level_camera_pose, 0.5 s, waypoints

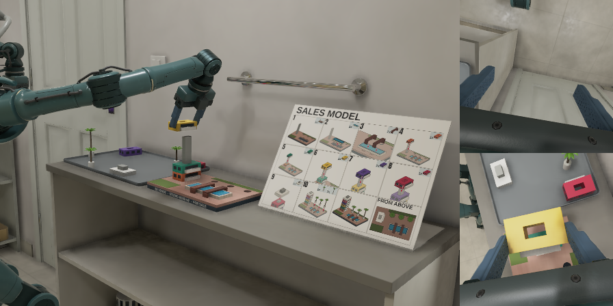R -132 218 1477, -34 86 38, 74 0 67, 75. L -783 230 1812, 0 100 0, -74 0 68, 110. Base. Camera 1216, 0 21 98, 100 -2 0
R467555619466586538574500567075 L304558703500600500426500568110 B500500500

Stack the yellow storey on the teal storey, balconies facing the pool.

R471556616465587535571500570066
